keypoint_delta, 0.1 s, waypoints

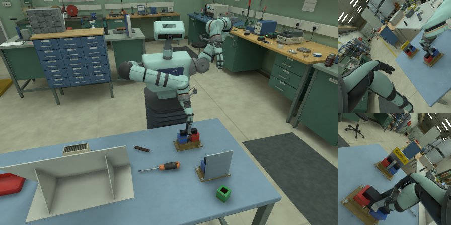R 93 623 857, -1 100 0, 24 0 -97, 15, tips 14 19 105, 14 57 105, 5 38 53. L 258 397 1100, 0 100 0, -24 0 97, 81, tips 13 10 103, 18 -89 104, 3 -90 105. Base. Camera 778, -1 55 84, 100 1 0

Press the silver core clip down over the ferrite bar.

R498508500507500486501500514t502519495i502482494m500500500 L500500500500500500500500500 B500500500
